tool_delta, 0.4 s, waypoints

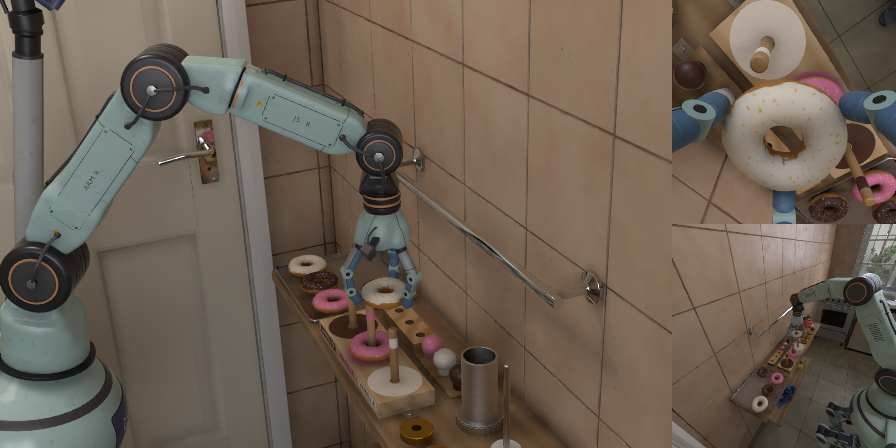R 33 725 1358, -1 100 1, -68 -1 73, 79, tips 0 -47 146, 41 24 147, -41 24 147. Base. Camera 903, -3 40 91, 100 7 0

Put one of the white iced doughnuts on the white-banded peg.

R522464529501500502485t500503500i496497499m504497499 B500500500
